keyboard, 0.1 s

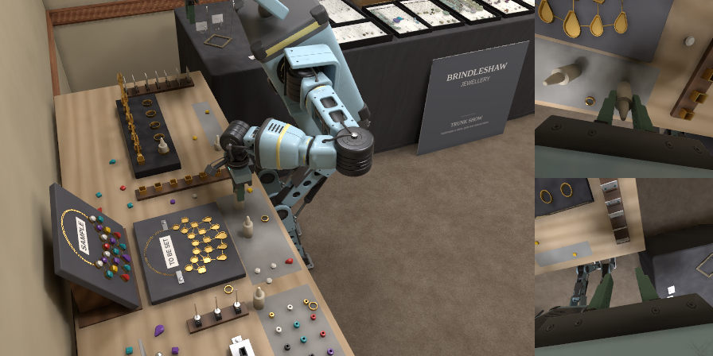R -276 755 1685, -1 100 -1, -36 1 93, 40. L -68 966 965, 1 100 0, -37 0 93, 27. Base. Camera 1033, 1 68 73, 100 -2 0

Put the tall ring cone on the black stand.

L> a9 r16 w10 x27
